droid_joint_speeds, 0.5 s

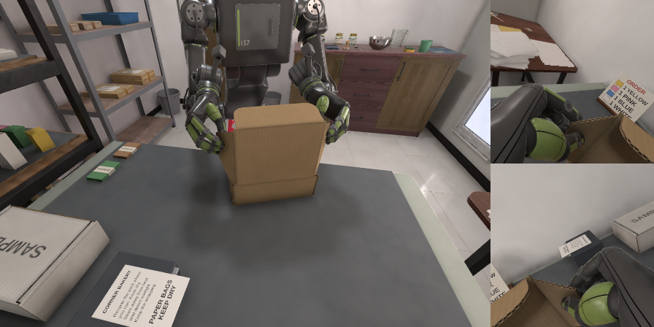R joints 18 7 -8 114 -11 -65 87, 594 -199 181, 74 46 -49, 55 -84 5, 0, tips 15 41 124, 19 52 125, 4 53 125, -13 52 122, -27 49 109. L joints 32 8 -39 104 -22 -77 115, 601 50 176, 71 -48 -50, -57 -82 -2, 0, tips 17 -40 124, 27 -51 125, 5 -53 125, -12 -54 122, -27 -51 109. Torso joints 380. Base. Camera 1009 -226 437, -78 15 -61, 19 98 -1

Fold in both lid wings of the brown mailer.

[-0.08, 0.25, -0.12, 0.14, 0.33, 0.06, 0.00, 1.00, -0.009, -0.069, 0.036, -0.001, 0.037, 0.017, -0.002, 0.022, 0.010, -0.002, 0.016, 0.006, 0.000, 0.000, 0.000, 0.00, 0.19, -0.10, 0.14, 0.31, 0.20, -0.09, 1.00, -0.007, 0.071, 0.038, 0.015, -0.031, 0.014, -0.001, -0.021, 0.010, 0.000, -0.014, 0.004, 0.000, -0.002, 0.000, 0.001, 0.000, 0.000, 0.000]
